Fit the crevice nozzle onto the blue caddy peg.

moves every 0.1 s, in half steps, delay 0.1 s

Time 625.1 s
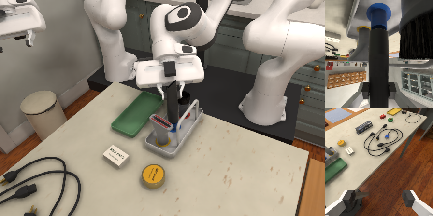C544 R380589409519563425402506480080e458524520 L500616375507553415600499508029e588527459

L500504503e499508514
L500506503e495508515
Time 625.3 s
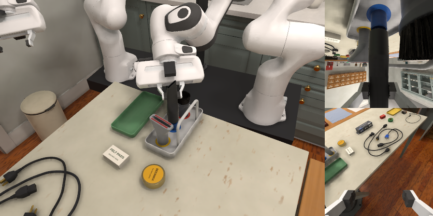C544 R380589409519563425402506480080e458524520 L500617375507553415600499508029e588527460

L500512500e493508514
L500514500e489506509
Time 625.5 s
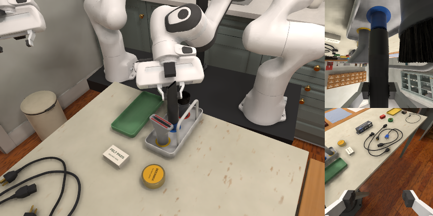C544 R380589409519563425402506480080e458524520 L500618375507553415600499508029e587528461

L500516500e490504506
L500518500e488508510
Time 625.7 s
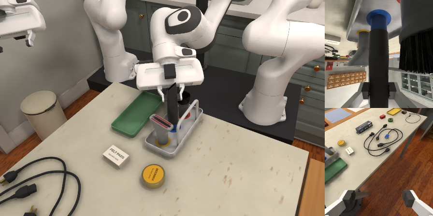C544 R380589409519563425402506480080e458524520 L500619375507553415600499508029e586529462

L500522500e483512517
L500522500501502502500e483514520
